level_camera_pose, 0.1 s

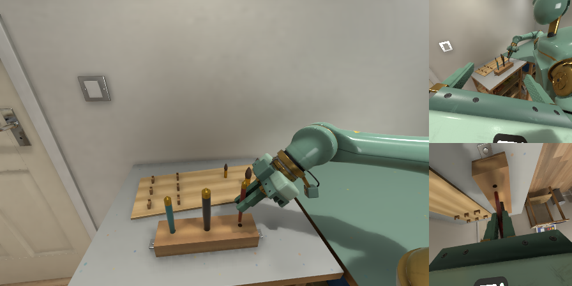R 64 315 304, -68 73 -6, 9 1 -100, 10. L -380 90 -150, 62 9 78, 72 35 -60, 110. Base. Head -38 27. Camera 1255, 0 46 89, 100 0 0
R516579326432573494509501400010 L405522212562509578572535440110 B500500500 E500500

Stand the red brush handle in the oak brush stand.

R516579326432573494510501400000
